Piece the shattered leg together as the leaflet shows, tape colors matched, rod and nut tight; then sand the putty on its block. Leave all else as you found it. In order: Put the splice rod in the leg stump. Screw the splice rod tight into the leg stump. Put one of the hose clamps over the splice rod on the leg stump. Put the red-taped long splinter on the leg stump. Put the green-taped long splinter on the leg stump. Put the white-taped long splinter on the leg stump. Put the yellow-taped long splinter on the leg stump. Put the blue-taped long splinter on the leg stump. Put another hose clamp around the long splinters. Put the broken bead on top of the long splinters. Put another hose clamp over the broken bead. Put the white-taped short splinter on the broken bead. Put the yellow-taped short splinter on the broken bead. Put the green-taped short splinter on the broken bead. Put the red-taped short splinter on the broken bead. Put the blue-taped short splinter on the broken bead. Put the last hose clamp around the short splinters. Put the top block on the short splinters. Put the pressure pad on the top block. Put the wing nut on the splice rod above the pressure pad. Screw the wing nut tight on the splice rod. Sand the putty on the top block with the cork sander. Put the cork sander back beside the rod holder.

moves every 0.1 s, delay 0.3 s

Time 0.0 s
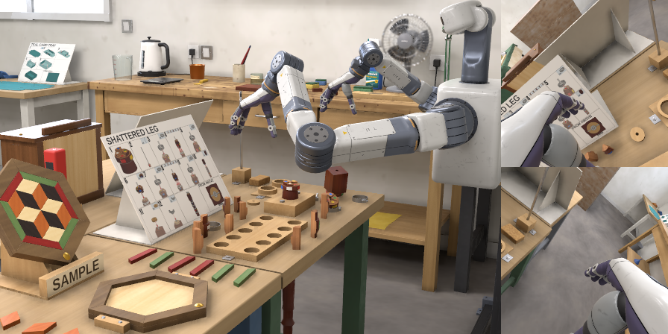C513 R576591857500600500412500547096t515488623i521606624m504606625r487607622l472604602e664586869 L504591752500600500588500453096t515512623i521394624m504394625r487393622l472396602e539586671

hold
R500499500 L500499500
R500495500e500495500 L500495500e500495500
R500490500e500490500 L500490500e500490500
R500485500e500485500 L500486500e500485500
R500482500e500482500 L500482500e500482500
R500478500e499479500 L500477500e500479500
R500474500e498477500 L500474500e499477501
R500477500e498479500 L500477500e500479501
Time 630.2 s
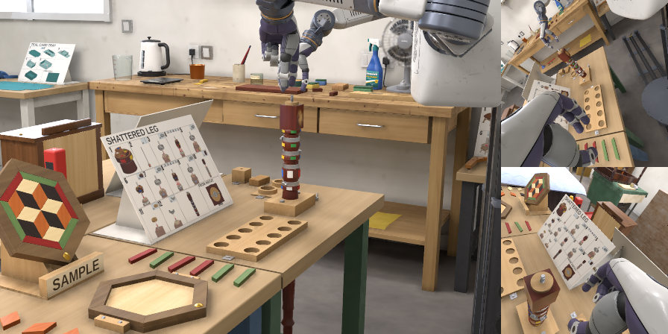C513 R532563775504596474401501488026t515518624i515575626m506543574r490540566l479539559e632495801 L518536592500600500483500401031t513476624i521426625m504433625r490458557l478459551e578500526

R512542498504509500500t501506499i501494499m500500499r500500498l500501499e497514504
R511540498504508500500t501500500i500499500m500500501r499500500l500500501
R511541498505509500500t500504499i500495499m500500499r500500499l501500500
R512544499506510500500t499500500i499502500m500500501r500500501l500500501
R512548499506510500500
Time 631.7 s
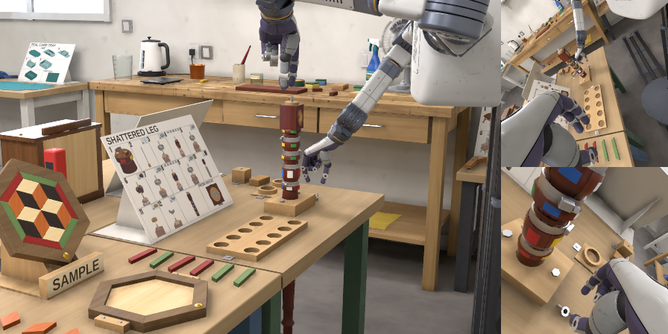C513 R551635776500600500408500539019t515523625i515570625m506543574r490540566l478539560e624530800 L518536592500600500483500401031t513476624i521426625m504433625r490458557l478459551e578500526

hold
hold
hold
R501504500t500503500i500499500
R501509501t500507499i501495499m500500498r500500498l501500498
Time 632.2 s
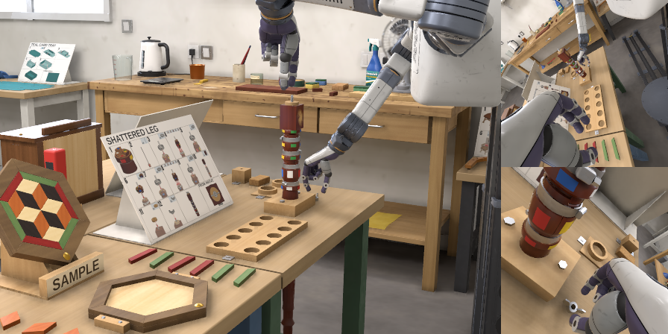C513 R551639776500600500408500539019t515523625i515570625m506543574r490540566l478539560e624533799 L518536592500600500483500401031t513476624i521426625m504433625r490458557l478459551e578500526

R500511500500499500500t500503500i500498500m500501500r500500499l501500500
R500509500t500499500m500500501r500500501
R500508500m500500501r500500501l500500501
R500507500
R500506500
R500505500
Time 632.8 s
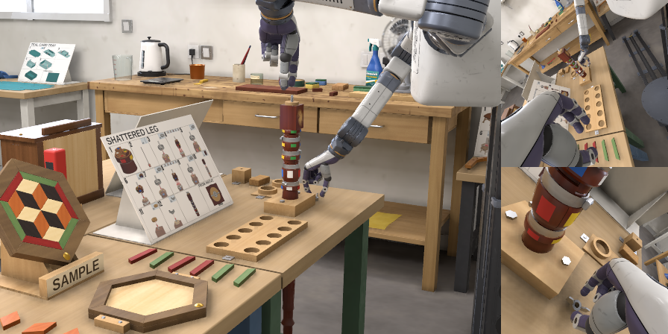C513 R551643776500600500408500538014t515527624i515568625m506544574r490540566l479539559e623536799 L518536592500600500483500401031t513476624i521426625m504433625r490458557l478459551e578500526

R500504500
hold
hold
Rt500505500i500496500
hold
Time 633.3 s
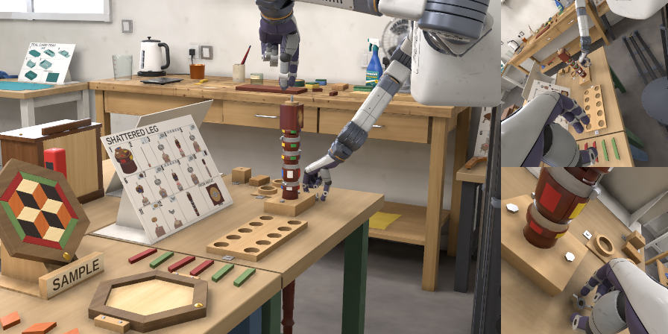C513 R551646776500600500408500538017t515524624i515569625m506543574r490540566l479539560e623538798 L518536592500600500483500401031t513476624i521426625m504433625r490458557l478459551e578500526

Rt500506500i500495500
Rt500506500i500495500
Ri500495500
Rt500506499i500495500
Rt500507499i501495500
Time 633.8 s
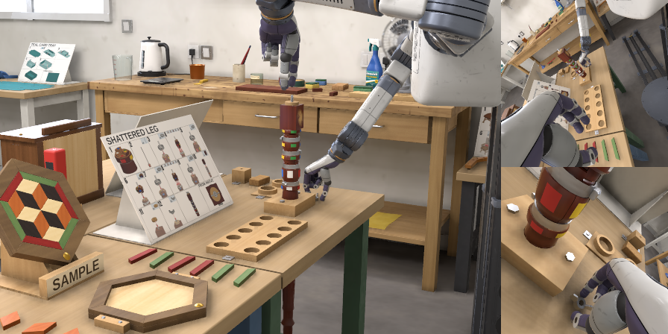C513 R552646776500600500408500538011t515528625i515564625m506543574r490540566l479539560e623538798 L518536592500600500483500401031t513476624i521426625m504433625r490458557l478459551e578500526

hold
Rt501505498i501495498l500500499
Rt501511496i501490496m500500497r500500497l500500498
Rt501515495i502486494l501500497
Rm500500497r500500497
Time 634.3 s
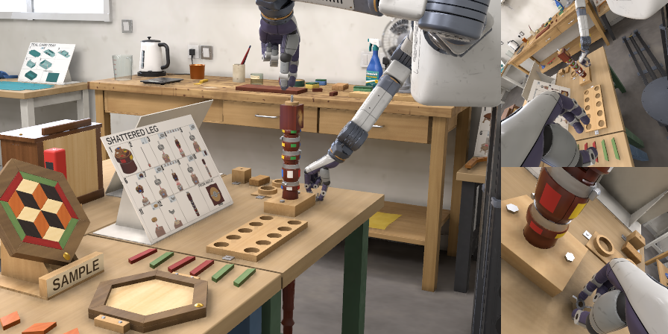C513 R551646776500600500408500538005t515531625i516560626m506543574r490540566l479539560e623538798 L518536592500600500483500401031t513476624i521426625m504433625r490458557l478459551e578500526

Rm500500497r500500497l501501497
Ri502487496m500500497r500500497
Rm500500497r500500497l500500498
Rm500500497r500500497l500500498
R500497500500499500500
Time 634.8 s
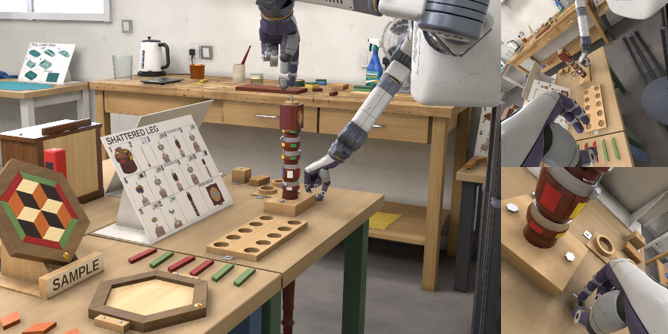C513 R551646776500600500408500538004t515533624i516559625m507544570r490540562l479540556e623538798 L518536592500600500483500401031t513476624i521426625m504433625r490458557l478459551e578500526

R500491500500498500500t501514496m500500497r500501498l500501498
R499483500500496500500
R499478499500495500500m500500497r500501498l500501498
R498472499500493500500
R496465497500491500500
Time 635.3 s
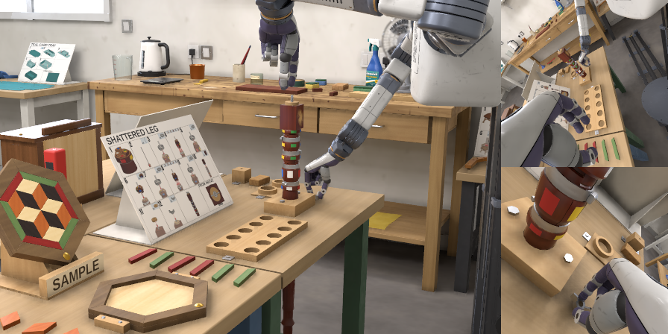C513 R551643776500600500407500537004t515533624i516559625m507544566r490540558l479540553e624537798 L518536592500600500483500401031t513476624i521426625m504433625r490458557l478459551e578500526

R495457495500490500500t501513496m500501499r499502499l500501500
R495452494500488499500
R494451494499488500500
R494451494499488500500
R494450494500487500500
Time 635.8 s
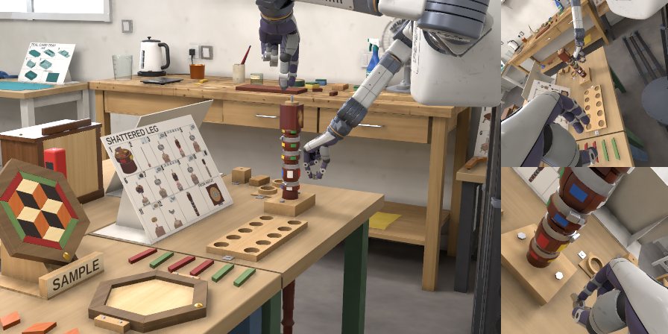C513 R550626774500600500403500522004t515533624i516559625m507545563r490542556l478542551e625524802 L518536592500600500483500401031t513476624i521426625m504433625r490458557l478459551e578500526

R495450494500487500500
R494450494500488500500
R494450494500488500500e508465494
R494450494499487499500
R495450494499487499500
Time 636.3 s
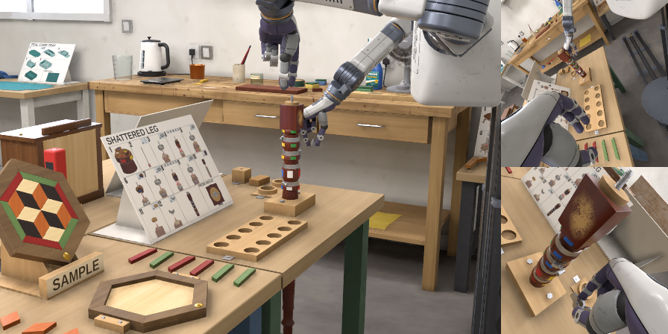C513 R547599771500600500400500500004t515533624i516559625m507545563r490543556l478542551e630504802 L518536592500600500483500401031t513476624i521426625m504433625r490458557l478459551e578500526

R495452494499488500500
R494454494500489500500e495451482
R493455494500489500500e508476488
R494454493500488500500e519499496
R493454492499487500500e518512502
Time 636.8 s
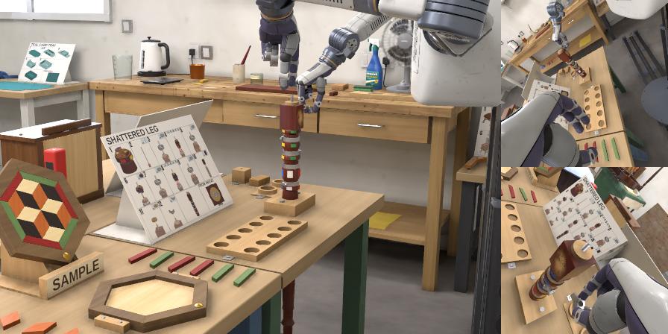C513 R544574768500600500402500478004t515533624i516559625m507545563r490543556l478542551e631481797 L518536592500600500483500401031t513476624i521426625m504433625r490458557l478459551e578500526

R489461487499486499500
R483474481499486499500
R478492478499488499500
R478506479500491500500e472533514
R482512483500493500500e474526510
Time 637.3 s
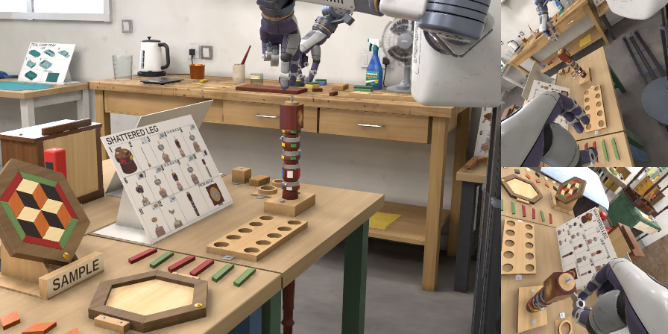C513 R539552763500600501410500457004t515533624i516559625m507545563r490543556l478542551e636478795 L518536592500600500483500401031t513476624i521426625m504433625r490458557l478459551e578500526

R488512488500495500500t500513496i502486494e479513505
R493513493e486504502
R497513496e492499500
R499511498
R499508499
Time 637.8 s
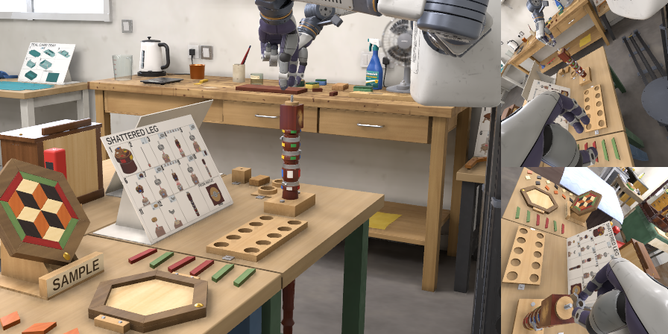C513 R530555754501600500417501445004t515533624i516559625m507545563r490543556l478542551e624491801 L518536592500600500483500401031t513476624i521426625m504433625r490458557l478459551e578500526

hold
hold
hold
R500501500499496501500
R500502501499492501500
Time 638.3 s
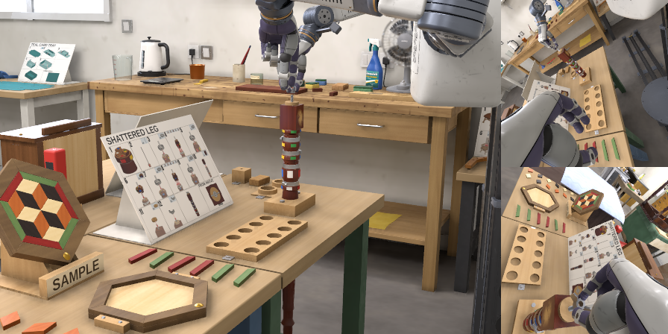C513 R530559754501600500417501445004t515533624i516559625m507545563r490543556l478542551e621491801 L518536592500600500483500401031t513476624i521426625m504433625r490458557l478459551e578500526

R500503502499491500500
R500503502499491500500
R500502501499493500500
R500501500500496500500
R500500500500498500500
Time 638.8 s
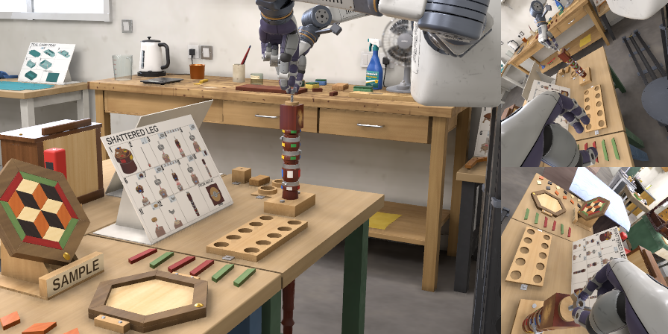C513 R530560754500600499423499436004t515533624i516559625m507545563r490543556l478542551e621494801 L518536592500600500483500401031t513476624i521426625m504433625r490458557l478459551e578500526

R500501500
R500501500
R500502500
R500503500
R500503500
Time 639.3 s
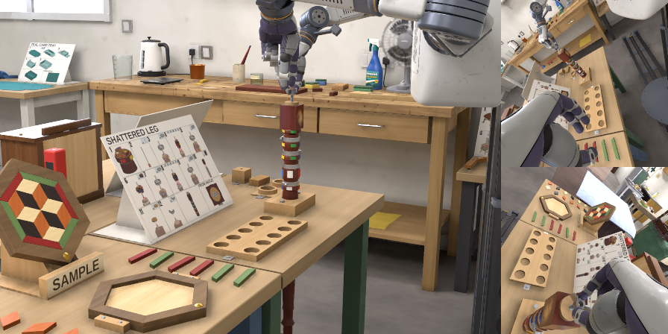C513 R530561754500600499427499432004t515533624i516559625m507545563r490543556l478542551e620495802 L518536592500600500483500401031t513476624i521426625m504433625r490458557l478459551e578500526

R500502500
R500502500
hold
R500501500
hold
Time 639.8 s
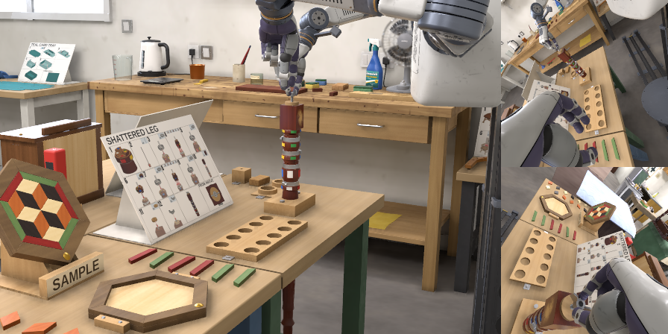C513 R530562754500600499427499432004t515533624i516559625m507545563r490543556l478542551e620495802 L518536592500600500483500401031t513476624i521426625m504433625r490458557l478459551e578500526

hold
hold
R500501499
R500503499501500500500
R500504500502500500500
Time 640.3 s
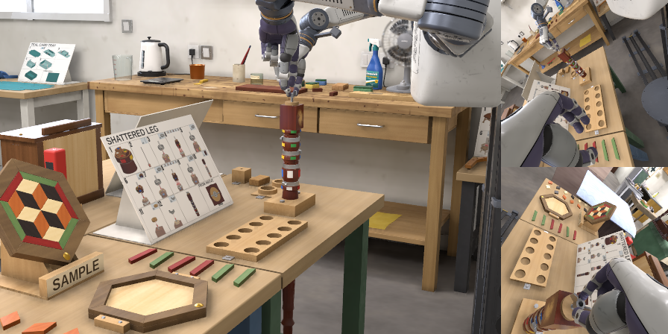C513 R530562754500600499427499432004t515533624i516559625m507545563r490543556l478542551e620495802 L518536592500600500483500401031t513476624i521426625m504433625r490458557l478459551e578500526

R500504500502500500500
R500504499502500500500
R501504499
hold
R500501500
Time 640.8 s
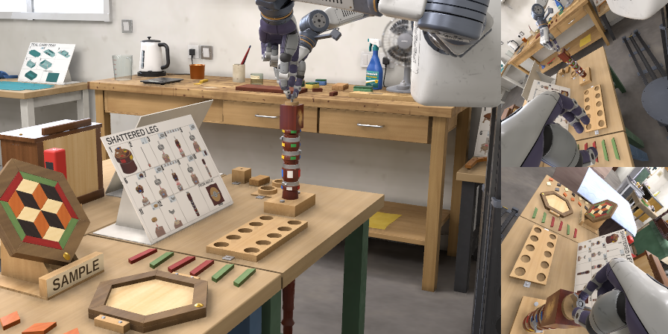C513 R530564754500600501427500432004t515533624i516559625m507545563r490543556l478542551e619494801 L518536592500600500483500401031t513476624i521426625m504433625r490458557l478459551e578500526

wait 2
Rt500510497i502490497
Rt500503499i501497499
Rt500499500i500501500
Rt500497500i499503500
Rt500495500i499505500
Rt500494500i499507500m500499505r500500503l501498503
Rt500496500m500499504r500499504l500499503
Rt500499500m500499507r500498507l501498505
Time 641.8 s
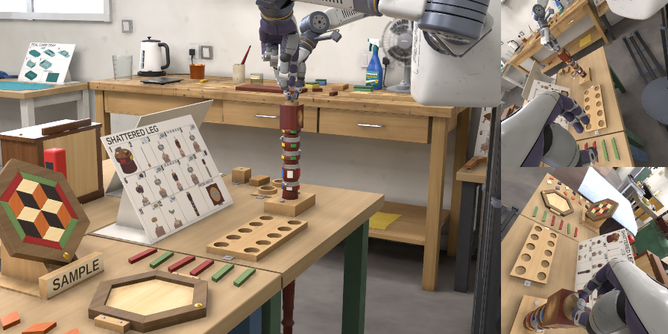C513 R530565754500600502427501432007t515531624i516561625m507545563r490543556l478542551e618493801 L518536592500600500483500401031t513476624i521426625m504433625r490458557l478459551e578500526

Rr500499504l500499503
Rm499501504r500501503l500500503
Rm499500502r500500502l500500502
Rm500500502r500500502
Rm500500502
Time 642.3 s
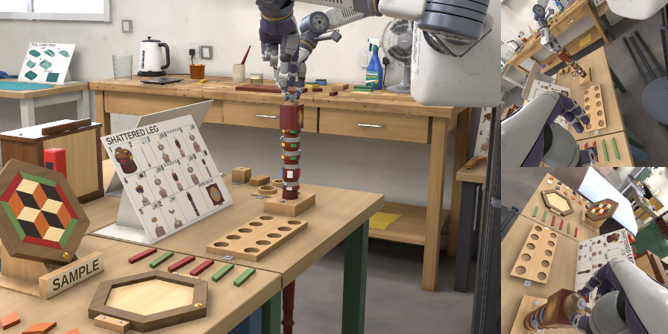C513 R530565754500600502427501432015t515526624i515568625m507543570r490541562l478540556e618493801 L518536592500600500483500401031t513476624i521426625m504433625r490458557l478459551e578500526

Rm500500502r500499501l501500501
R500497500m500500502r500499501
R500492500
R500488500r500500501l500499501
R500486500
R500488500
R500491500
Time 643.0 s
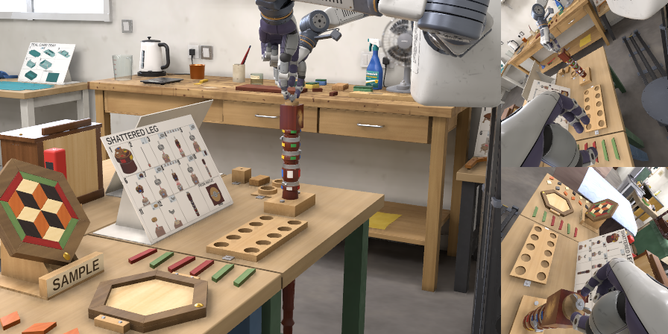C513 R530563754500600502427501432015t515526624i515568625m506543574r490540565l479540559e619493801 L518536592500600500483500401031t513476624i521426625m504433625r490458557l478459551e578500526

R500495500
hold
R500499500
hold
hold
